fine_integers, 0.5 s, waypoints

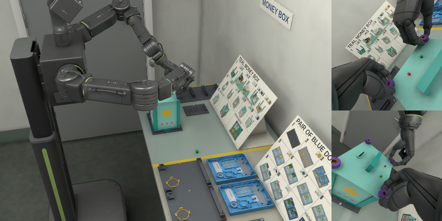R 534 -73 187, 0 -1 -100, 12 99 -1, 14, tips 12 26 104, 20 53 105, 5 52 105, -8 34 55, -18 33 49. L 530 66 188, 0 1 -100, -97 25 0, 14, tips 13 -26 104, 20 -53 106, 5 -52 105, -8 -34 54, -18 -33 49. Base. Camera 198 -1426 1092, 16 80 -58, 98 -21 -2
53359,-7291,18663,-1966,-31348,216,1424,1202,2562,10400,2024,5328,10541,523,5165,10528,-837,3374,5509,-1807,3293,4941,52989,6616,18781,-19225,24829,83,1369,1329,-2612,10441,1994,-5251,10583,502,-5231,10530,-792,-3353,5407,-1793,-3297,4916,0,0,0

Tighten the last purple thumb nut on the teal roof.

53248,-7310,18666,-16344,-26849,58,0,1413,3851,10034,1828,4420,10234,520,4557,10234,-834,3372,5107,-1704,3393,4619,53083,6660,18883,-5707,30866,134,29,1312,-4074,9997,1877,-4365,10278,506,-4332,10135,-788,-3353,5062,-1772,-3323,4665,5,-7,0
